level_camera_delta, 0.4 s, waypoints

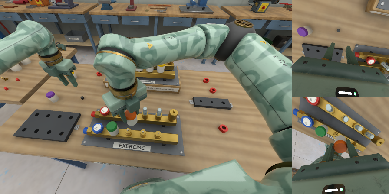R -53 328 197, 1 100 0, 80 -1 61, 39. L -355 357 383, -1 100 0, 99 1 -17, 37. Base. Head -14 50. Camera 1381, 0 77 64, 100 0 0

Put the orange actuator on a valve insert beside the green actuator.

R481533485500497501490 L500500500 B500500500
